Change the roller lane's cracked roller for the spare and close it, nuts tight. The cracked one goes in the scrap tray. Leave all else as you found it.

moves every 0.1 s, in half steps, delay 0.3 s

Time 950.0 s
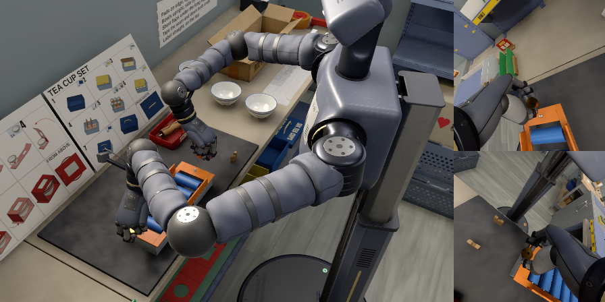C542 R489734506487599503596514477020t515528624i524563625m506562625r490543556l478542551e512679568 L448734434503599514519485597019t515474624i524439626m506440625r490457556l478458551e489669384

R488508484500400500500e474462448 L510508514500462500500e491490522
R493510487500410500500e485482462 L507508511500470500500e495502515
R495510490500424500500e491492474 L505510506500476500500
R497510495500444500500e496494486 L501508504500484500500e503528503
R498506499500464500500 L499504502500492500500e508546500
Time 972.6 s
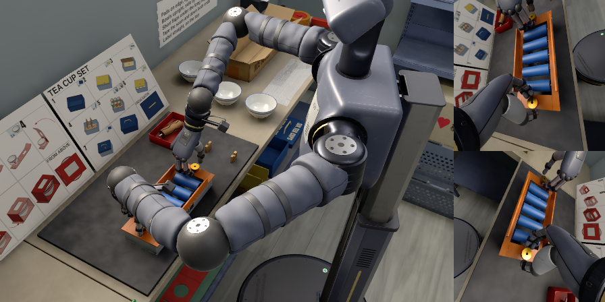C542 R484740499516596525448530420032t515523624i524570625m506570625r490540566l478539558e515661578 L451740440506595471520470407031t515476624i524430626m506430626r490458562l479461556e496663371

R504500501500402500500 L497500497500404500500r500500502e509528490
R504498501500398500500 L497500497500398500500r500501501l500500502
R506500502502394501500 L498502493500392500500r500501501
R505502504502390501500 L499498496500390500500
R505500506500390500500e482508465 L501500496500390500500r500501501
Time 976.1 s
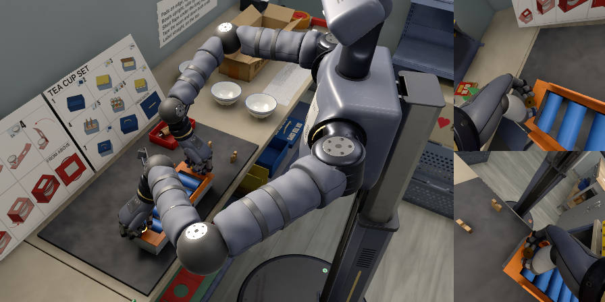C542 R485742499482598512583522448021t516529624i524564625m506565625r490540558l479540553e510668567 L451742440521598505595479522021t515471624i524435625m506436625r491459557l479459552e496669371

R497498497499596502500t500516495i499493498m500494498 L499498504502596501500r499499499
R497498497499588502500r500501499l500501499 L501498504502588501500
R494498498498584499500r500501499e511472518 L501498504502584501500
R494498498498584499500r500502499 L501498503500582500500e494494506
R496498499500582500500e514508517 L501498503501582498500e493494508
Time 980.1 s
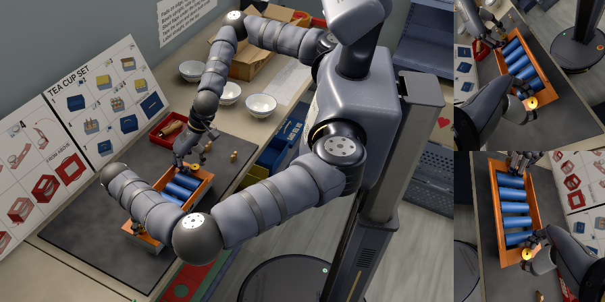C542 R484740499527596513413529460032t515524624i524570625m506570625r490540565l478540558e515663577 L451740440490595472468470410033t515477625i524429625m507430625r490460563l478460558e493666376

R505500497498404499500 L496500499500404500500l501501501
R506502500498404499500 L497500497500404500500
R504500501499404502500 L497498497500404500500
R504500501500404500500 L497500497500404500500
R506500502502398501500e484512472 L497500495500400500500
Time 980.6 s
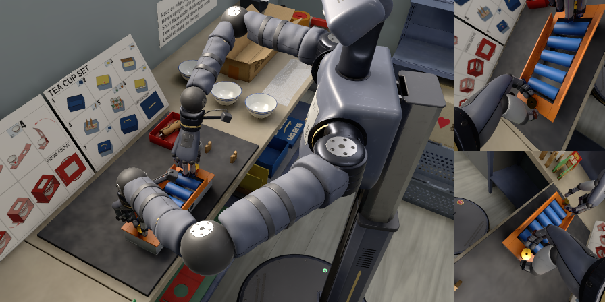C542 R485740499506596529481529406032t515524624i524570625m506570625r490540566l478540559e514660576 L451740440517596476554471421033t515477625i524429625m507430625r490460566l479461559e497663369

R506500502500392500500 L499500496500394500500
R505500504500390500500 L499500496500388500500
R505502506500388500500e480502464 L501500496500386500500e480506529
R500500506500384500500 L501500496500384500500
R500498506502384501500e482492463 L504500495501384498500
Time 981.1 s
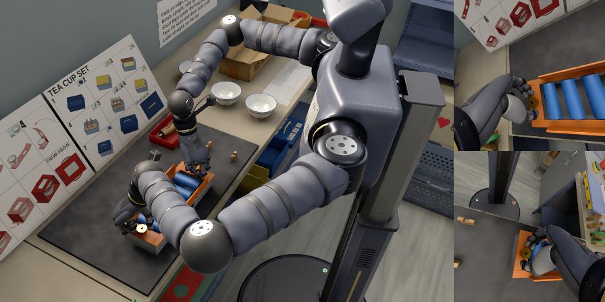C542 R485740499479596521567529432032t515524624i524570625m506570625r490540566l478540559e511664570 L451740440529596500596471500033t515477625i524429625m507430625r490460566l479461560e497663370

R498502506501386498500 L505502497498384499500
R496506505502386492500e485492462 L506506500491386501500e474518550
R497508503505386491500 L508508502489386503500
R495508503509386492500e483484459 L505508504487386502500e480520550
R497506501506420494500 L504506501492420500500e487516536
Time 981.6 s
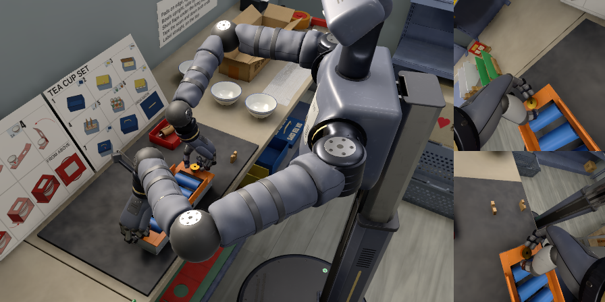C542 R485740499474596491591528529032t515524624i524570625m506570625r490540566l478540559e506664561 L451741439513596525543472586033t515477625i524429625m507430625r490460566l479461560e491666378

R499502497503468497500 L500502500496468499500
hold
L502500501
Rt500502500i500498500m501499500 Lt500497500i500501500m500501500
Rt500505500i500495500m501495500 Lt500494500i500504500m500505500
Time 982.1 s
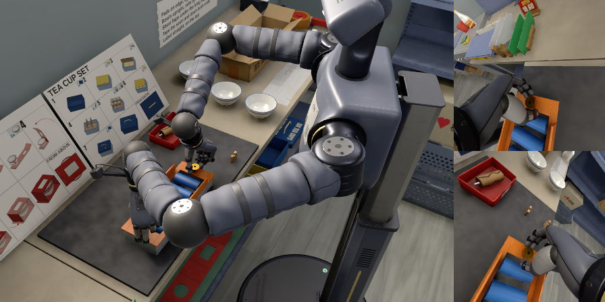C542 R485742499489598482552521583032t515524624i524570625m506570625r490540566l478540559e503661553 L451742440496598520478480595033t515477625i524429625m507430625r490460566l479461560e487671389

R500500500500502500500i500495500 Lt500494500
R500500500500504500500t500505500i500500499m500495500 L500500500502502501500t500495500i500504500m500505500
Rt499500500i500501500m500498500 L500500500502504501500t500500499i500499500m500502500
R500500500500502500500t500506498i499496499m499497499 L500500500500504500500t501493498i499503499m500502499
R500500500500504500500t501510497i499493499m499496498r500500497l501500498 L500500500500504500500t501486496i499506499m499505498r500500497l500500497
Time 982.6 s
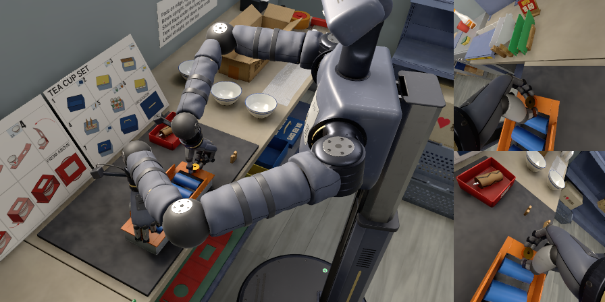C542 R485742499489598483553521582025t515527625i524567626m507566625r490540566l478540559e503661553 L452742440496598520479479595026t515473625i524431625m507434625r490460566l479461560e487671389

R502500501500516500500m500495498 L498500499500516500500t501487497i499505499
R503500499500534500500t501510498m500495498r500500497l501500497 L498500499500534500500t501486497i499507499m500506498r500500497l501500497
R503500499500562500500t501512497i499495499m500495498r500500497 L498498499499560502500t501487496i499506498r500500497l501499497e505486483
R503500497499588502500t501514497i499494499m500494498l500500498 L496498499499588502500
R503500497497602501500t502515496i499493498m500493498r500500497l500500498e510514528 L494500500500602500500t500486495i499506498m500506497r500500497l500500498e513476464
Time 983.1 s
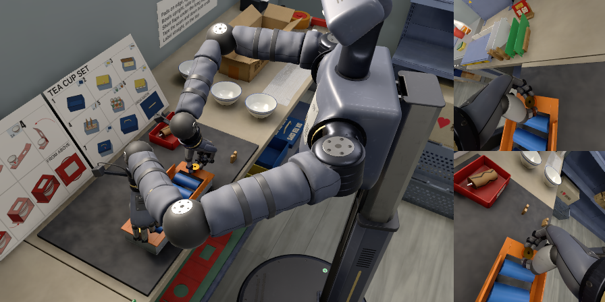C542 R485742499486598485565521573022t515528624i524565625m506565625r490540563l479540557e503663553 L451742440499598521493479598022t516471624i523433625m506435625r490460563l479461557e487670388

R501500496498606499500l500500498 L496500501500604500500t500483495i500506498m500507497r500499497l500500498
R501500496498606499500t502517495i499493498r500500497l500501498 L495498503502606501500t500480494i500508498m500507497l500500498
R500500494500604500500t502514496i499494499m499494498l500501498e520506544 L494498505502606501500i499511497r500499498l500499498e525480453
R499500496500604500500t502515496r499501498l500501498 L496500507502608501500t499480494m500504499r500499498
R499500496498606499500t501517495i499493498m499494498l500501498e524494550 L496500511503608499500i501514497m500501500l500499499
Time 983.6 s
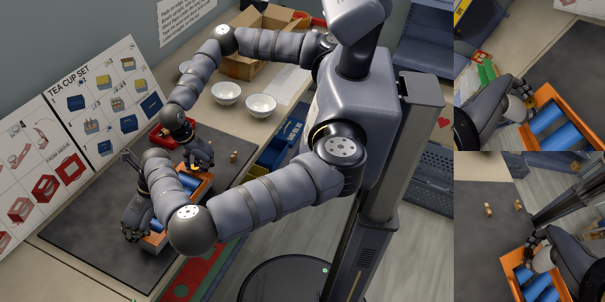C542 R485742499479598502597521490021t515528624i524564625m507565625r491540559l479540554e507667561 L451742439516598513574479564024t516472624i523429625m506437624r490460558l479460553e492665378

R497500497497604501500t501520494i499492498 L499500516504608499500t501479494m500503499r500499499l500499499
R496500499497602501500t501522493m500494498r500501499 L502500526505608497500t504484495r499499499e515486478
R498498499497596501500i498492498m500495498 L508500534505602497500t504488496i503514497m500503499r499498499e505478491
R499498502497588501500m500496498r500502499 L515498540508594496500
R499498502499582504500t500521493 L522498543508590494500i504511497m500501500
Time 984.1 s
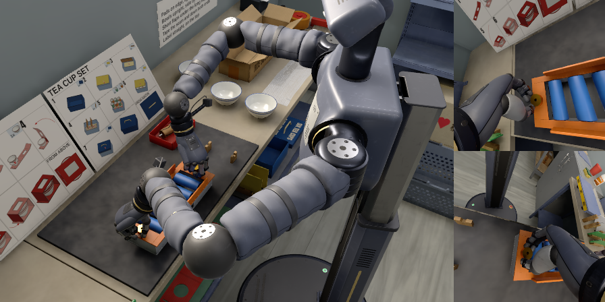C542 R484742499491598519544521413020t516527625i524563625m506562624r490541557l478541551e513666574 L450742435519598491594479474005t514456620i519431625m506443622r490458556l478458551e499661367

R500498500499560504500m500497499 L529496542508570494500t501497499i504509498m500501500
R502498501497526503500 L521498521503532497500t505496499i501506499m500503500
Rt504521493i499492497 Lt508494499
R499500496502500501500 L516500503t511492498i500506499m500505499
L516502503t511491497i499507498
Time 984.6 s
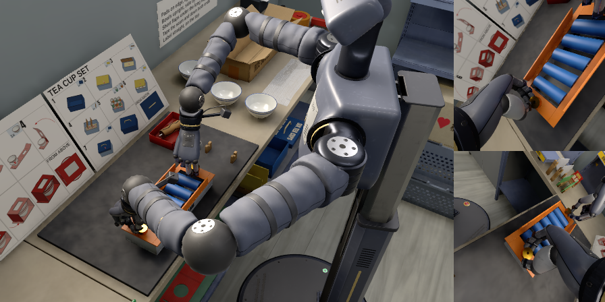C542 R485742499503598520485520403020t513529624i524564626m506563625r490543556l478541551e517662580 L449742440511598482559479422000t507455619i523440624m506444623r490457556l478458551e498659367

Lt511491498i499509498m499506498
R504498501500500500500 L504498501500500500500t511491497i499510497 B500500500
Lt512490497
Lt508490497i498510497m500507497
hold
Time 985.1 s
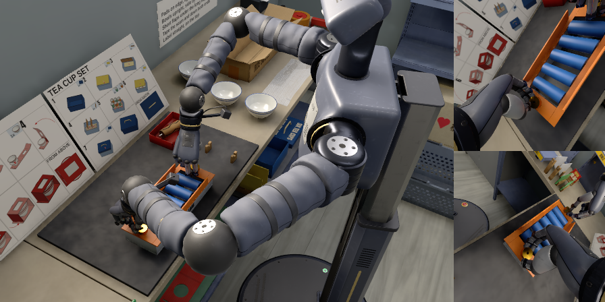C542 R484742499504598520485520403020t514528624i524563625m506562624r490543556l478541551e517662579 L449742440511598483559480422000t508454620i523439625m506444624r490457556l478458551e499659367

hold
L508496500i498510497m500507497
L508492500
L510484503t508489496
L510476503i499511496m500508496
L508474500
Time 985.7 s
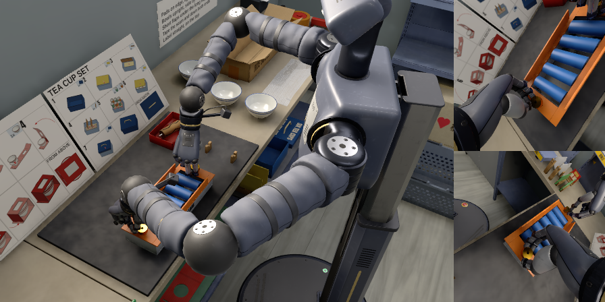C542 R484742499504598520485520403020t514529624i524564625m506563624r490543556l478541551e517662580 L449741439510598483558480421000t508454621i523439626m506444624r490457556l478458551e499659367

Rt504517495m500497499 L507476498t506492497i499509497m499508497
Rt504515496i498493498 L503482499
Rt504517495i498492498 L500488500t504491496m499509496
Rt504520494i498491497m500495498 Lt502505503i501499502m500504500r500503510l501503509
Rt504521494i499490497 L502498501
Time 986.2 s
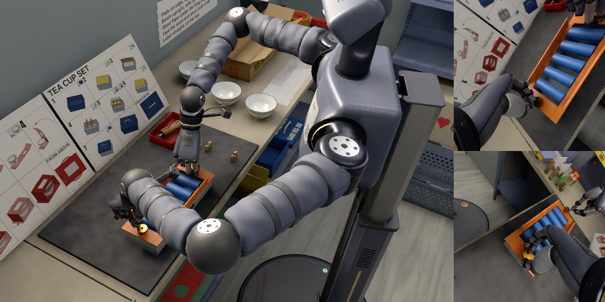C542 R484742499504598520485520403020t514528624i524564625m506563624r490543556l478541551e517662580 L450735439511598483559480422000t513453621i523447623m506445625r490457556l478458551e500657366

Lt501503502i500501501m500504500
Li500503500m500501500
Lt501498499i500501499m500502499
L500498500t500503500i500496500m500497499
Lt500513501i501487501m500488500
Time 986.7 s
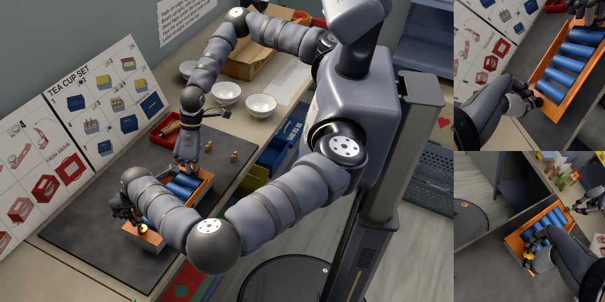C542 R484742499504598520485520403020t515529624i524564625m506563624r490543556l478541551e517662580 L450735440511598483559480422000t515458624i524446625m506447626r490460566l479461560e500657366

L501496498t500520501i500483501m500482500
Li500486500m500485500
hold
L502498501
hold
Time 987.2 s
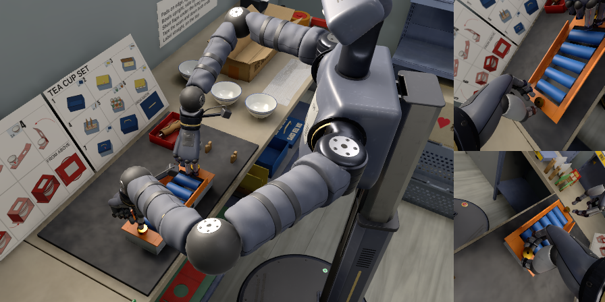C542 R484742499504598520485520403020t515529624i524564625m506563624r490543556l478541551e517662580 L450734440511598483559480422029t515475625i524431626m506431625r490460566l479461560e500656366

L500498500500498500500t500501500
L502502501500488500500
L504508499500472500500
L506510500501450498500
L506510500501430498500e493498508
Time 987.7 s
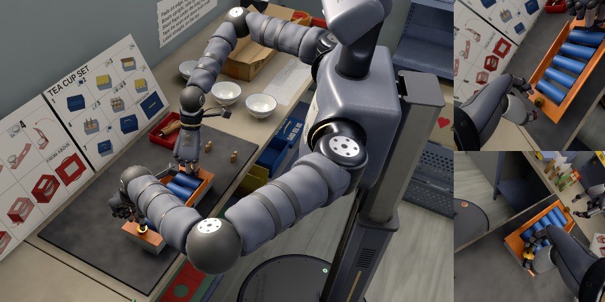C542 R484742499504598520485520403020t515529624i524564625m506563624r490543556l478541551e517662580 L450734440512598484562480424035t515478625i524428625m506428625r490460566l479461560e500656366

Ri498489496m500496499 L504514499500420500500e490500512
L503516499500420500500e487508515
L503520499500434500500e487514515
L501520498502452501500e486514517
L503518499500472500500
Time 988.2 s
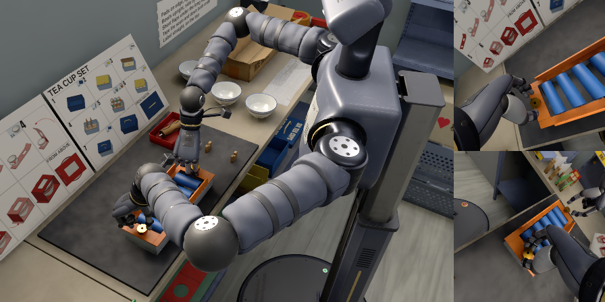C542 R484742499504598520485520403020t515529624i524564625m506563624r490543556l478541551e517662580 L451738440520598493593479469035t515478625i524428625m506428625r490460566l479461560e499657367

L502512501500488500500
L502508501500496500500
L501502498
hold
hold
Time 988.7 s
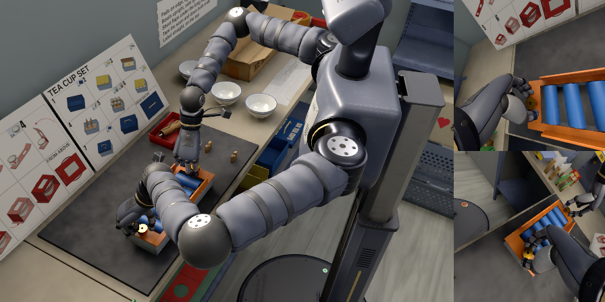C542 R484742499504598520485520403020t515529624i524564625m506563624r490543556l478541551e517662580 L451742440520598500598480500035t515478625i524429625m506428625r490460566l479461560e496660370

R503500497 Lt500495500i500503500m500504500
R503500497502500501500 Lt500494500i500504500
Li500504500m500505500
R504498495502500501500 L501502498t500500499i500504500m500505500
Lt500501499i500504500m500505500
R503500497500502500500 L500502500500502500500t500501500i500504500m500505500
Li500504500m500502500
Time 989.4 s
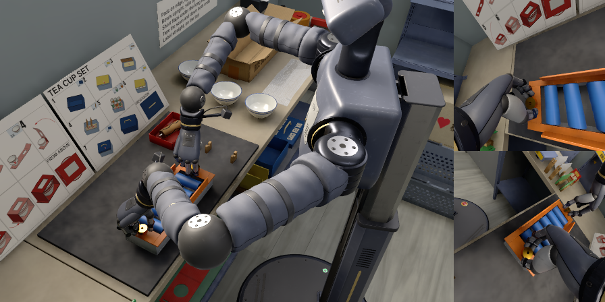C542 R484742499503598520485521403020t515529624i524564625m506563624r490543556l478541551e517662579 L451742440521598500598479500027t515475625i524433625m506432625r490460566l479461560e496660370

R503498497500502500500 L503500499500502500500i500504500m500499500
R503498497500504500500 L503500499500504500500t500496499i499500500m500502499
R503498497500506500500 L503500499501506498500t501488498i499504499m500506498r500500498l500499498
R503498497500516500500 L503500499501516498500t502482495i499507497m499509496r500500497l501500497
R503498497500532500500 L502500501500532500500t502481494i499510496m499510496l501500497
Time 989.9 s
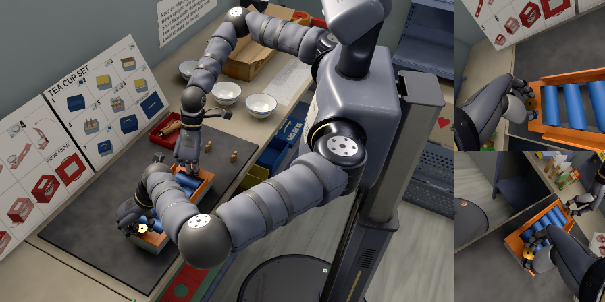C542 R485742499503598521484521404020t514529624i524564625m506563624r490543556l478541551e517661579 L451742440520598499598480498025t515476625i524438625m506437625r490460566l479461560e496660370

R501500496500552500500 L504500501500552500500t501481494i498511496m499510496r500500497l501499497
R501500498500570500500 L503500503500568500500t499487497i499507498m500507498r500500497l501499497e511486487
R501498498500576500500t506521493m501497499 L501500503502576501500i499508498m501508498
R501498498500576500500 L502500501500576500500t499485496m501509497r500499497l500500498
R501500498500578500500 L504500501500576500500t498486496i498507498m500507497l500500498
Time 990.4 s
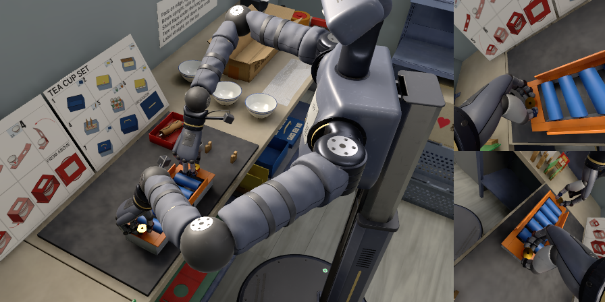C542 R485742499508598519460521411020t514528624i524564625m506563624r490543556l478541551e518661580 L451742440520598494594479474020t517473624i524438625m505438625r490460562l479461556e498660368

R501498498500572500500e493520489 L504500501500572500500t498485496m500508497r500499497l500500498
R499498496499544502500 L503500499502544501500t498484496i498508498l500499498
R499500496499516502500 Lt498482495m500509497r500499498
R499498497500504500500 L501500498500504500500t497481494i499510497m500509496l500499499
Lr500499499l500499499
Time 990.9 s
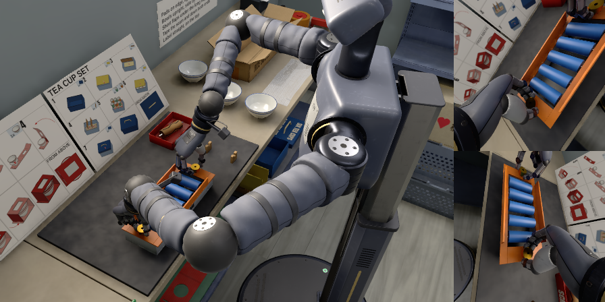C542 R485742500519598509412521458020t514529624i524564625m507565625r490543556l478541551e518665580 L451742440511598482555479419020t517474624i524438625m506439625r490459558l479460553e498658368

Lt496482495r500498499
hold
hold
L501500498t495482494
L501500496
